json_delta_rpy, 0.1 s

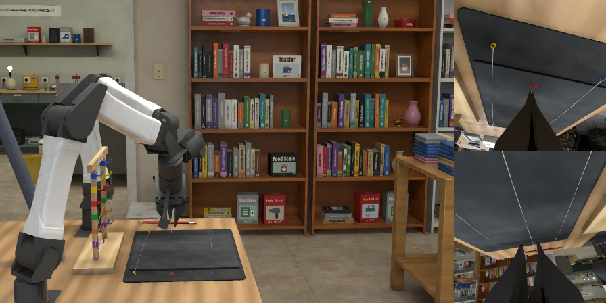R 302 59 898, -6 63 -78, -100 -9 0, 18. L 289 208 880, 3 -42 -91, 100 8 0, 0. Camera 431 -1500 1303, 1 99 -14, 100 -1 0

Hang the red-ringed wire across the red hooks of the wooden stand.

{"right": {"position": {"x": 0.4, "y": 0.4, "z": 0.0}, "rotation": {"roll": 0.1, "pitch": -0.1, "yaw": 0.0}}}
